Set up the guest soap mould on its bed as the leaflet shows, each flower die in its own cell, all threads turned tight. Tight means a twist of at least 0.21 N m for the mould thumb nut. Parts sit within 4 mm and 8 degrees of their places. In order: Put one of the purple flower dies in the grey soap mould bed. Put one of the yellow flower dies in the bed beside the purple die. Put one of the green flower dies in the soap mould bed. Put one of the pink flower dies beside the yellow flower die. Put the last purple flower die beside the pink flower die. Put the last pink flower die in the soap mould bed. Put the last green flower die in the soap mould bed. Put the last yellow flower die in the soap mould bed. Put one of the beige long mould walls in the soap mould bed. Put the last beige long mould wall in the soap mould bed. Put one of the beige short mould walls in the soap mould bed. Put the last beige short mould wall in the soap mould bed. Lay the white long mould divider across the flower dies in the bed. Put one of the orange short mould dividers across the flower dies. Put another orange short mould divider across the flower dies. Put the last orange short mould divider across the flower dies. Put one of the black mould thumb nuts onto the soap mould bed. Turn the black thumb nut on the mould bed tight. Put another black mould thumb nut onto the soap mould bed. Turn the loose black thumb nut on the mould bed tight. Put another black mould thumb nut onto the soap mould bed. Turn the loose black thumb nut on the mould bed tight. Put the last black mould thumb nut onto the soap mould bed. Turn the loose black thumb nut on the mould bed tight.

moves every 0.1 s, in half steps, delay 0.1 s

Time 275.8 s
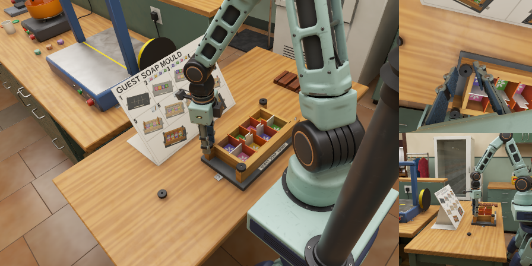C545 R488668407500600500531500595038e536530385

R499500498501382502500
R498500501501382502500
R500500500501382502500
R500500500501382502500e530518538
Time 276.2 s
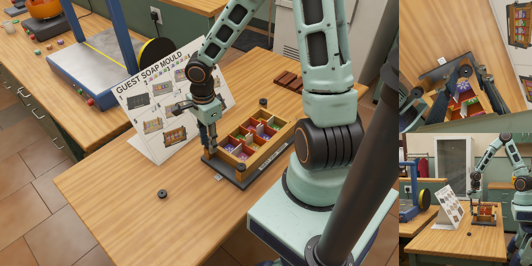C545 R488668407500600499446501584038e541531391

R500500500501382502500
R500500500501382502500
R500500500501386502500
R500500500501400502485
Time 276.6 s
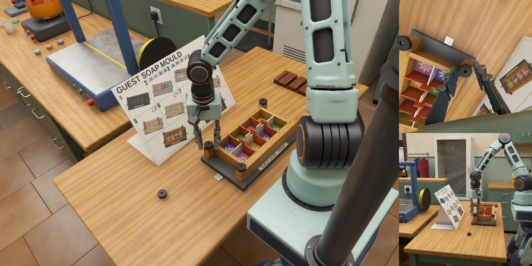C545 R488668407500600499400500497038e548536399

R500500500500484500500
R500500500499570498500
R497500499499612498500
R499500498499618498500
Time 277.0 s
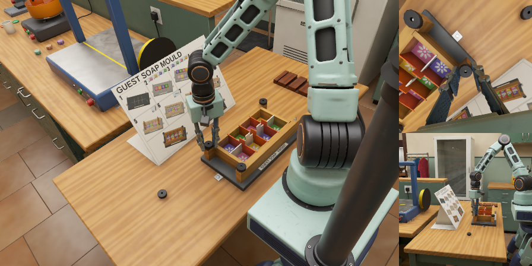C545 R488668407500600499402500482029e549537400

R499500498499618498500e471480466
R500502500499618498500
R500502500499618496500
R502502499499618496500
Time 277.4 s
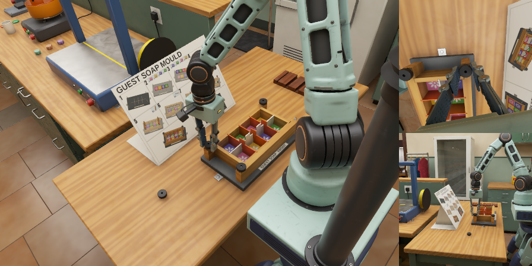C545 R488668408499600500425500566029e543532392

R502502499499616496500
R501502497499618496500
R501502497499618496500
R501502497497616499500
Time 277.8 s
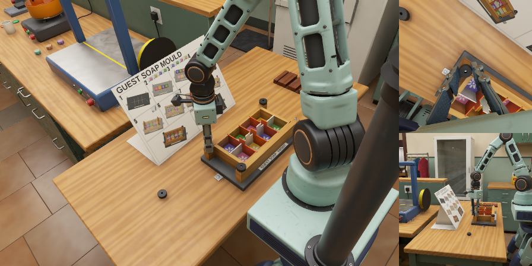C545 R488668408500600500505500600029e536529385

R504502499497614499500e486498486
R503502497499616498500
R503502497499618498500
R503504497499618498500
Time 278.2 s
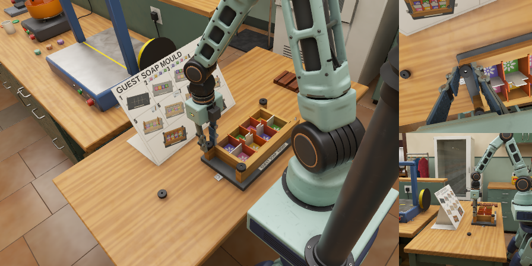C545 R488668408499600500581500559029e532528381

R503504497499618496500
R503504497499618496500e486500490
R503504497499618498500
R503504497499618498500
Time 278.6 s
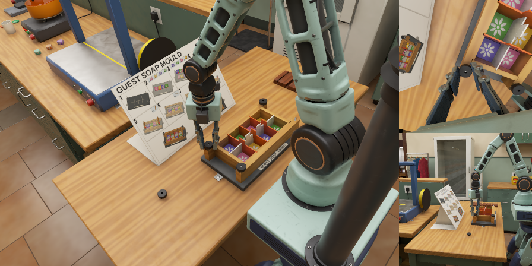C545 R488668408499600500599501484029e529528377

R504504499499616498500
R504504499499608498500
R504504499499568498500
R502504499499522498500
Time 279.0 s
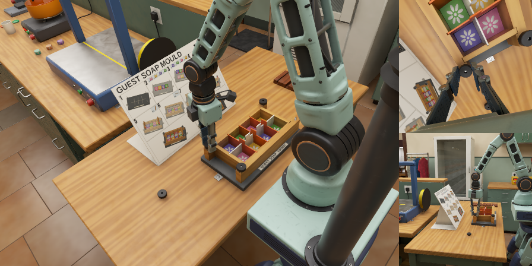C545 R488668408499600500540500409029e525527373

hold
hold
R500500500500500500500
hold
hold
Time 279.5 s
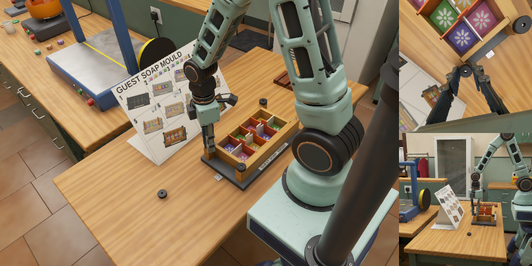C545 R488668408499600500530500405029e525527373

hold
R502502499497448499510
R502502499497398499509
R502502499500382500500
R499502498501382502500
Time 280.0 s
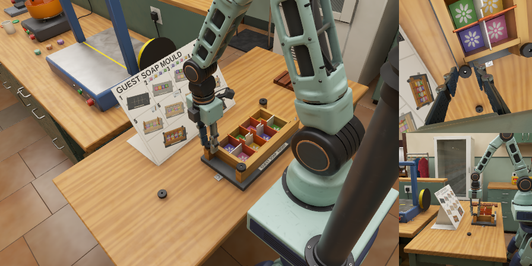C545 R488669408500600499572500431038e526528375

R500502500500384500500
R501502502498382501500
R499502503499382503500
R498502501499380503500
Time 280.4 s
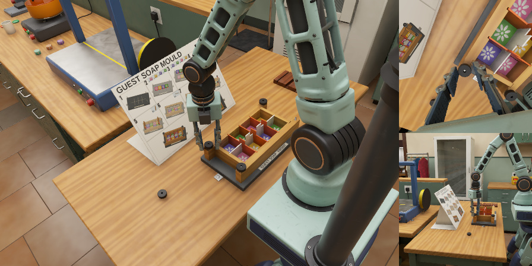C545 R488668407500600500599500513038e529528378

R498502501499382503500
R498502501499382503500
R500502500499382503500e523506528
R500502500501384502500
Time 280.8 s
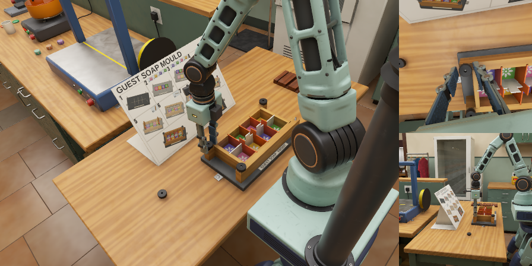C545 R488668407500600499551500586038e533528382

R498502501501382502500
R497502499498384501500
R498502501498382501500
R500502500499384503500
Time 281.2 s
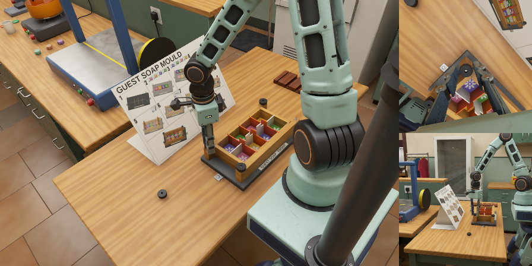C545 R488668407501600499465501593038e537530387

R500500500501384504500e531514534
R500500500501384502500
R500500500501382502500
R498502501499400503462
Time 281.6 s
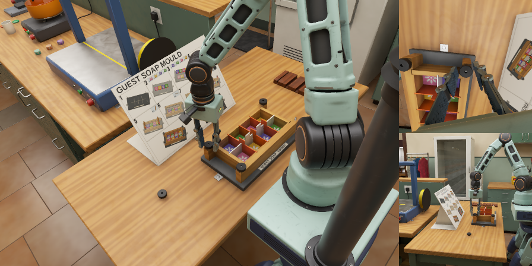C545 R488668407500600500409501541038e544533394

R500502500500484500500
R500502500500572500500
R499502498499610498500
R500502500499618498500
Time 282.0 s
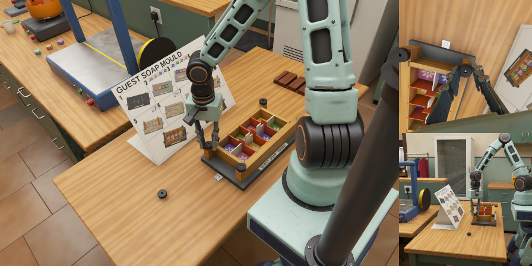C545 R488669408500600499407500537028e545534396

R500502500499620498500
R502502499499618498500
R502502499499618498500e479492476
R502502499499612496500
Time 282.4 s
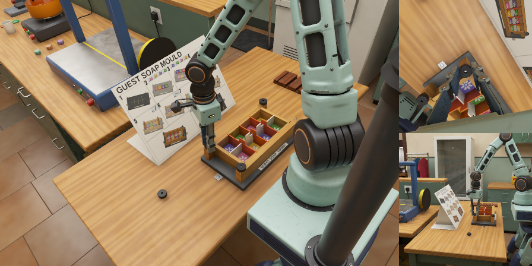C545 R488669408499600500461500592027e538530388

R504502499497586497500
R504502499497554499500
R504502499497542499500
R504502499497540499500
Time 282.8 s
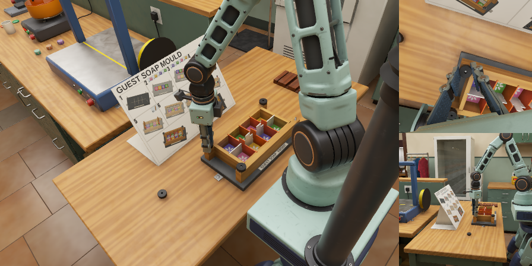C545 R487668408499600500528500596026e535529384

R503502497497538499500
R503504497497542499500
R503504497497572499500
R503504497497596499500
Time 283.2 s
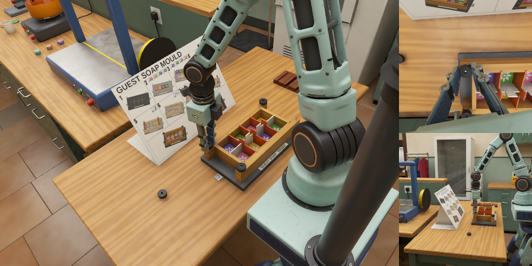C545 R487668408499600500560500580026e533529382

R503504497497572499500
R503504497497538499500
R503504497497520499500
R503504497497516499500
